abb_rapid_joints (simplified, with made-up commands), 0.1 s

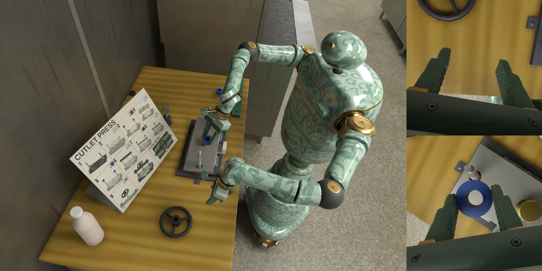R joints 107 1 -106 73 -111 71 28, 563 74 1162, 40 20 -89, 44 -90 0, 42. L joints 91 52 -89 82 -117 82 -18, 586 320 1119, 32 -14 -94, -42 -91 -1, 58. Torso joints 442. Base. Camera 719 810 2051, -12 -64 -76, -99 15 3
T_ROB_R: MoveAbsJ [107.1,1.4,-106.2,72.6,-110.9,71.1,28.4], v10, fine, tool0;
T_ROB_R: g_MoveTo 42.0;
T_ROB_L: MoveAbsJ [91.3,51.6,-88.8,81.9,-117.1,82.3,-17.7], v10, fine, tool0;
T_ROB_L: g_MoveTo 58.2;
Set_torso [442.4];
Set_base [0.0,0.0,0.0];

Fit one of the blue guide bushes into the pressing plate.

T_ROB_R: MoveAbsJ [106.6,0.2,-106.0,70.9,-111.0,70.7,27.9], v80, fine, tool0;
T_ROB_R: g_MoveTo 32.1;
Set_base [0.0,0.1,0.0];
